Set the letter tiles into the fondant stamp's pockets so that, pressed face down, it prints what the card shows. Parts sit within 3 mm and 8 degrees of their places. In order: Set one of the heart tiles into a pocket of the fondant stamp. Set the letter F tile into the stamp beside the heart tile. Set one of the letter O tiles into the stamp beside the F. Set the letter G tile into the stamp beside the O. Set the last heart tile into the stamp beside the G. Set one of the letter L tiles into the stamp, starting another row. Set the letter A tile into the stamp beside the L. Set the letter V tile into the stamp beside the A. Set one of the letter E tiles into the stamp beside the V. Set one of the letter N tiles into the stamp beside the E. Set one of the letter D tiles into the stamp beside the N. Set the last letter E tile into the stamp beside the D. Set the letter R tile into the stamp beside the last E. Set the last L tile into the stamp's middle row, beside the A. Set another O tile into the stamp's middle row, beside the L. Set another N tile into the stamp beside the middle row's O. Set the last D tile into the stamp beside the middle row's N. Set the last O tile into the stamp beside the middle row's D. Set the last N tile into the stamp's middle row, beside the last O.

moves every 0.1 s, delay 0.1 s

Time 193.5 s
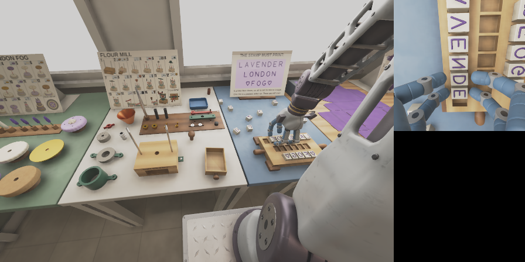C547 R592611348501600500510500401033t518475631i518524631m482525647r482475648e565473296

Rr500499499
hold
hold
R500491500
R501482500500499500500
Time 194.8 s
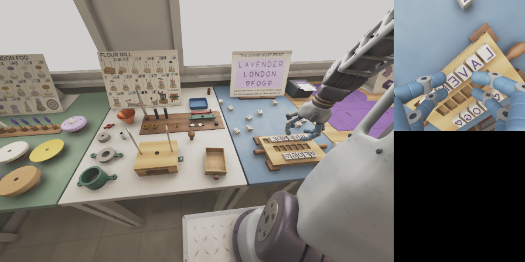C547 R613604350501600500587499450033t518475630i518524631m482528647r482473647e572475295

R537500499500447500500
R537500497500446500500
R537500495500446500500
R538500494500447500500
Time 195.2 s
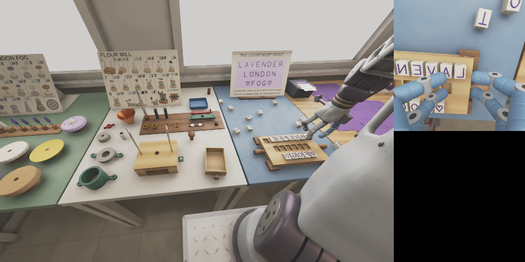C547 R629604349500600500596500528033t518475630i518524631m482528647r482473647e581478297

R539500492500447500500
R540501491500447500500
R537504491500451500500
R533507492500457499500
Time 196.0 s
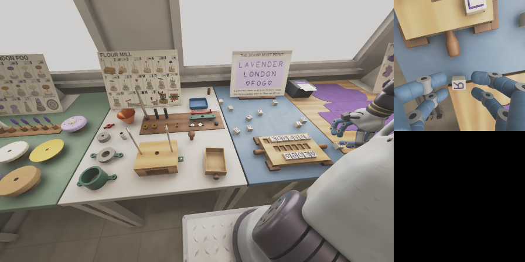C547 R656608343499600500507500600033t518475630i518524631m482528647r482473647e597486298

hold
hold
R499507500
R499514499500499500500
R499515499
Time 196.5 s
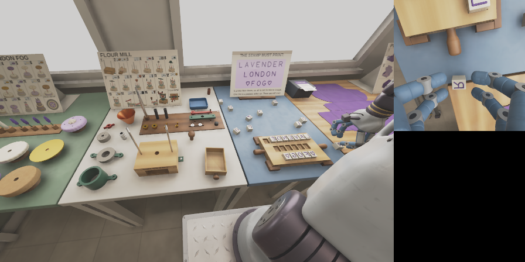C547 R656609343500600500506500600033t518475630i518524631m482528647r482473647e598487298

R500511499
R500508500
R500505500
hold
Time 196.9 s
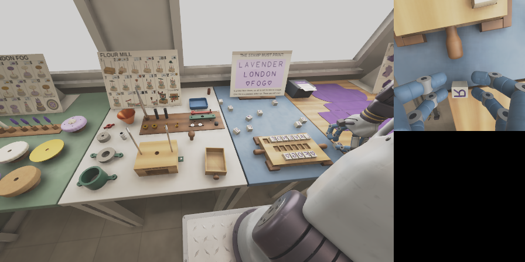C547 R656615342500600500505500600033t518475630i518524631m482528647r482473647e600489300

R500501500
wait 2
Rm500495500r500504501
Rr500503501
Rr500503501
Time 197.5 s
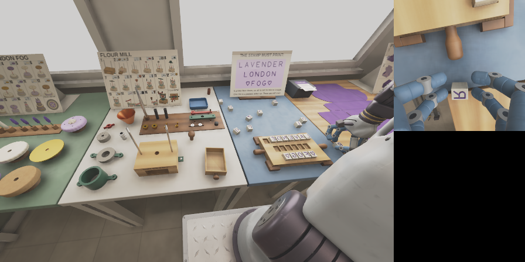C547 R656615342500600500505500600033t518475630i518524631m482527647r482473647e600489300

Rm500495500r500505500
Rm500495499r500505499
Rr500505499
Rr500505499
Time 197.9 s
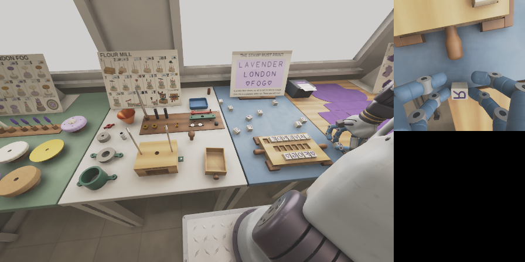C547 R656615342500600500505500600033t518475631i518524631m482521647r482478647e600489300

Rm500495499
Rr500505499
Rm500496500r500505499
Rm500496500
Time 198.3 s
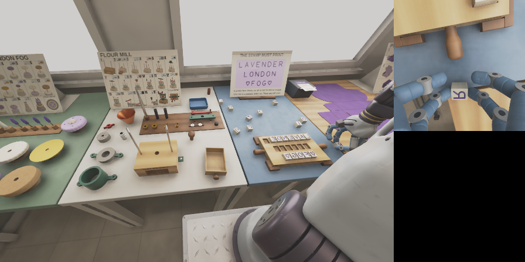C547 R656615342500600500505500600033t518475630i518524631m482520647r482479647e600489300

Rm500495500r500506499
R500498500m500494499
R500489500
R498480500
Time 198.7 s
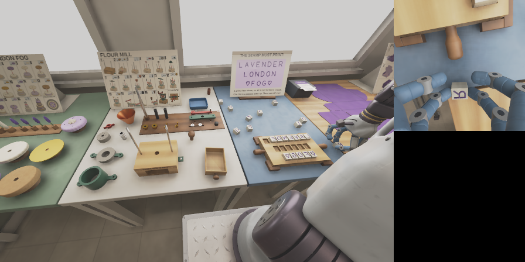C547 R656615342500600500505500600033t518475631i518524631m482520648r482480648e600489300

R488474501
R475474502500499500500
R459481502500498500500
R445489503500497500500
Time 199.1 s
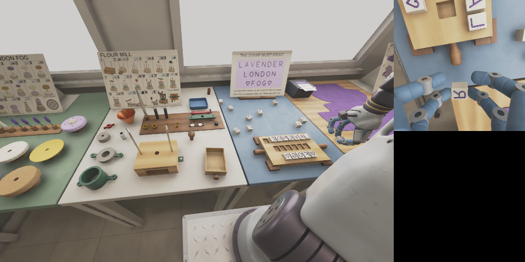C547 R648604343500600500504500600033t518475631i518524631m482520648r482480648e593483296

R436495503499497501500
R434498503499497502500
R433500504498497503500
R432500504498497503500
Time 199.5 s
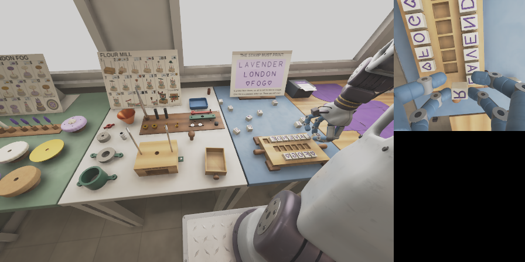C547 R621602345499600499500501600033t518475631i518524631m482520648r482480648e578475293

R432500504497496504500
R434499504496496506500
R439502504495497507500
R446504504495497507500
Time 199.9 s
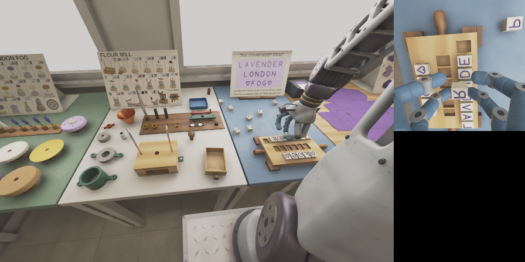C547 R592602346494600494494506600033t518475631i518524631m482520648r482480648e565472291

R460505503496497506500
R475506502497499505500
R489508502
R497509501
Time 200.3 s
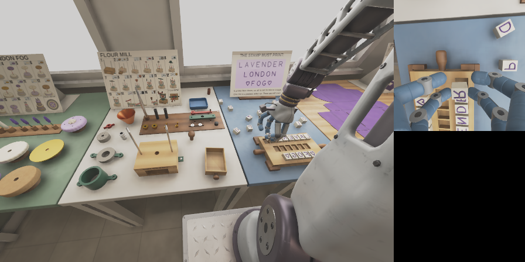C547 R576604347487598488491511599033t518475631i518524631m482520648r482480648e561472295

R500506500
hold
hold
R501501500501500501500
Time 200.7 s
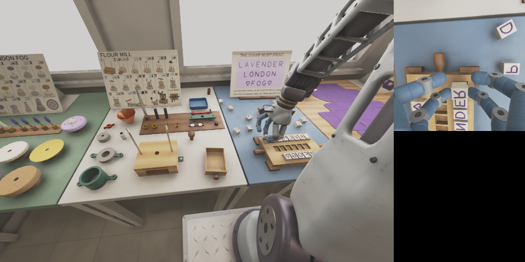C547 R576606347486598488491511599033t518475631i518524631m482520648r482480648e562473297

R502502500502500501500
R502503499
R501504500
R501503501
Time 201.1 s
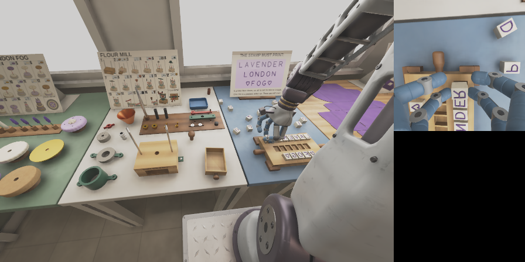C547 R576607347486598490491509599033t518475631i518524631m482520648r482480648e562473297

R501501502
R501501501501499499500
R499503500502499498500
R498504498505500495500
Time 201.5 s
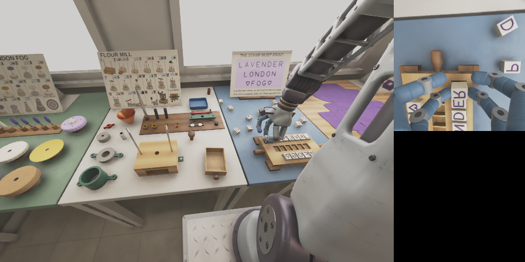C547 R577608348487599490490508599033t518475631i518524631m482520648r482479648e563474298

R497505497507500492500
R497505497507500492500
R498505498506500494500
R499503499
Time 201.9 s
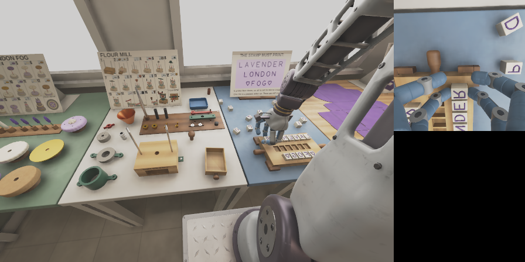C547 R576610347497600500490500600033t518475631i518524631m482520648r482479648e560472294

hold
Rm500495499
Rm500496499r500503499
Rm500504500r500496500
hold
Rm500503499r500497499
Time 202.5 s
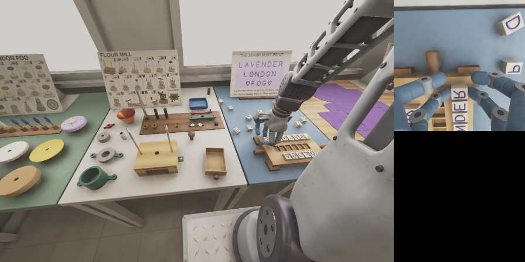C547 R576611347498600501490499600033t518475631i518524631m482520648r482479647e559471293

Rm500503499r500496500
Rm500504500r500495500
Rm500504501r500493501
Rr500493501
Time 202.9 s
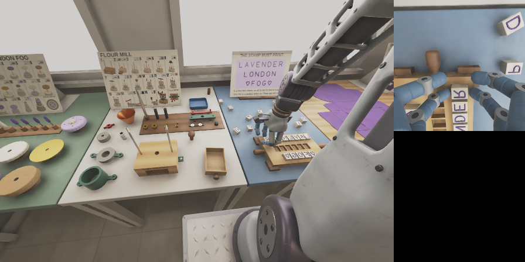C547 R576611347498600501490499600033t518475630i518524631m482524647r482476647e559472293

Rr500494501
Rm500502501
Rm500502501r500498501
Rr500501501
Rm500503501r500503501
hold
R500500500m500501500r500504501
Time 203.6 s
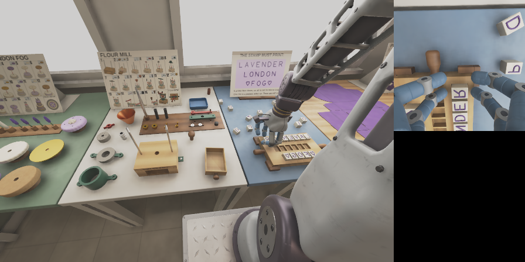C547 R576611347498600501490499600033t518475631i518524631m482528649r482472648e559471293

R500492500m500499499r500503500
R499483502m500498499
R495483510m500499499
R490490521m500500499
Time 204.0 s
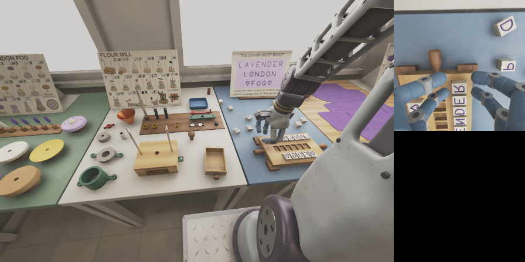C547 R575606348498600501490499600033t518475631i518524631m482527648r482475648e558470290

R482496535500501500500m500501499
R477499547
R473500553
R471500556500500500500
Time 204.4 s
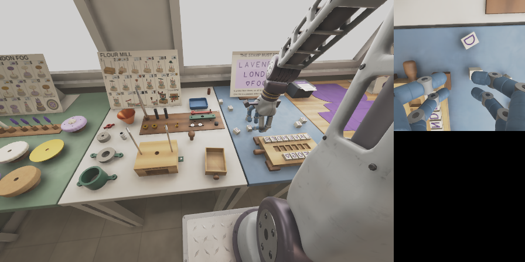C547 R567604364499600501491499600033t518475630i518524631m482527647r482475648e556473297

R471500558500501500500
R471500558500501500500
R471500557
R471501557
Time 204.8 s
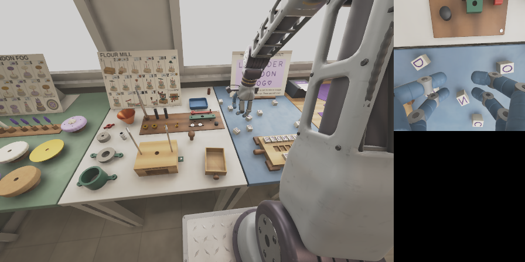C547 R555604390499600500492500600033t518475630i518524631m482528647r482475648e551481314

R472500557500501500500
R472501556500501499500
R474504552
R477508546
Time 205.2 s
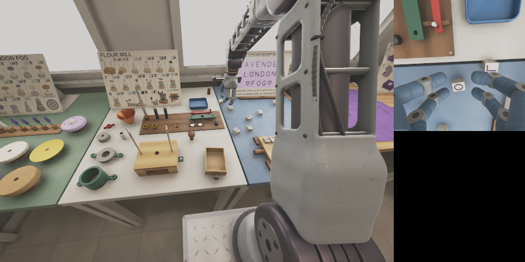C547 R543605414500600499493501600033t518475630i518524631m482528647r482475648e545493330

R483510534
R489510521
R495505510
R498502503
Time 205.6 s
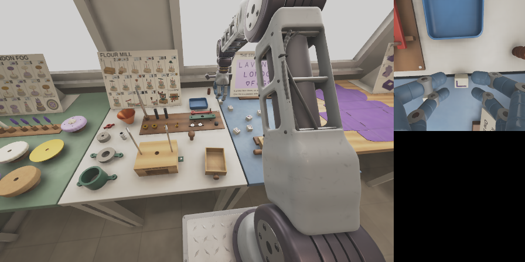C547 R536608427500600499493501600033t518475630i518524631m482528647r482475648e541505341

hold
hold
R499506500
R499513500
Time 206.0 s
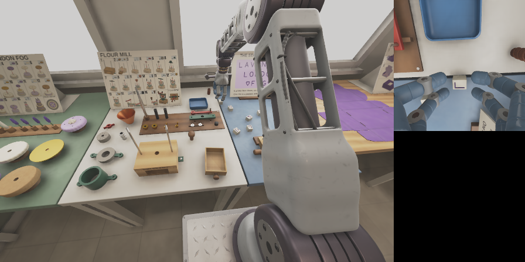C547 R536609428500600500493500600033t518475630i518524631m482528647r482475648e541506342

R499514500
R500511500
R500508500
R500505500
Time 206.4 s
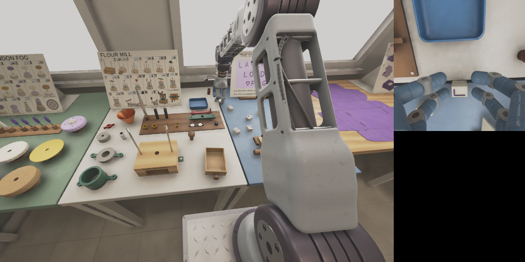C547 R535614427500600500493500600033t518475630i518524631m482528647r482475648e541508343

hold
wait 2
Rm500496500r500506499
hold
Rm500496500r500506499
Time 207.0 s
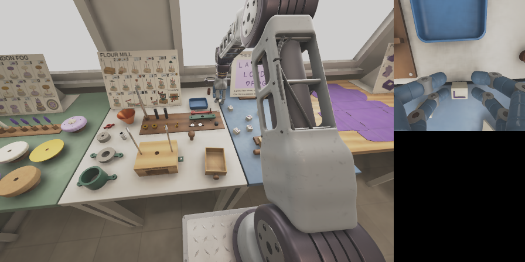C547 R535615428500600500493500600033t518475630i518524631m482527647r482475648e541508344

Rm500496500r500505499
Rm500495500
hold
Rm500495499r500505499
Rm500495499
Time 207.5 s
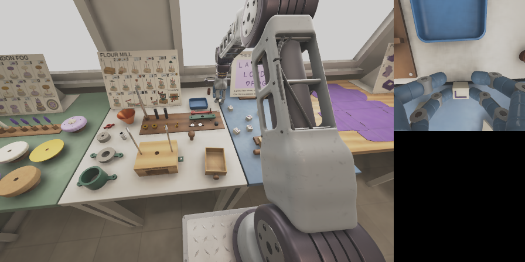C547 R535615428500600500493500600033t518475630i518524631m482522647r482481647e541508344

Rr500506499
Rr500506498
Rr500507498
hold
R500499500
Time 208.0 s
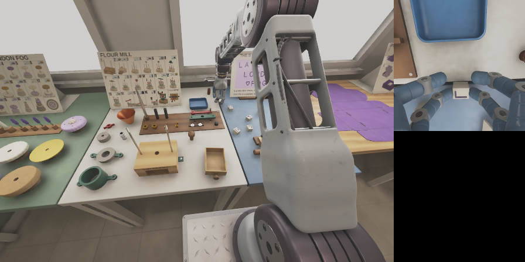C547 R535615428500600500493500600033t518475631i518524631m482522648r482482647e541508344

R500490500
R501479498
R508473491
R518475481
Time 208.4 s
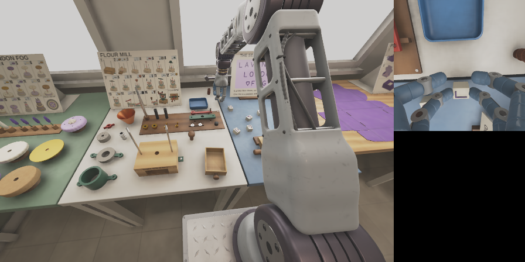C547 R536609427500600500493500600033t518475631i518524631m482523648r482482647e541506342

R531482467
R542490456
R548495449
R550499447499499500500
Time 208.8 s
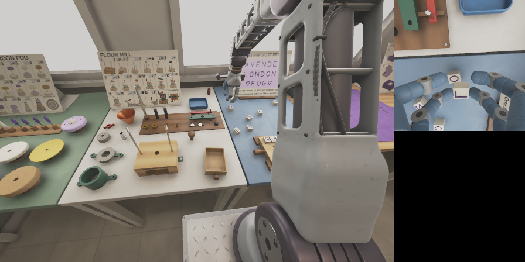C547 R551602411500600500493500600033t518475631i518524631m482523648r482482647e547494331

R551500446
R551500446498499501500
R551499447
R551500447498499501500
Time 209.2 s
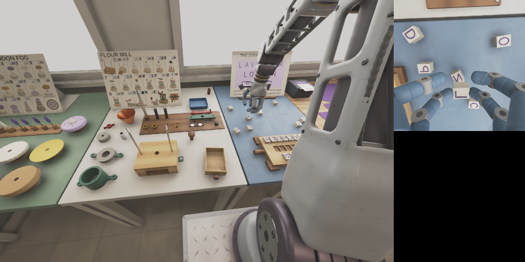C547 R573602387498600499492501600033t518475631i518524631m482523648r482482647e557482316

R551499446497499502500
R551500447496500502500
R551499447496500503500
R551500448496499503500
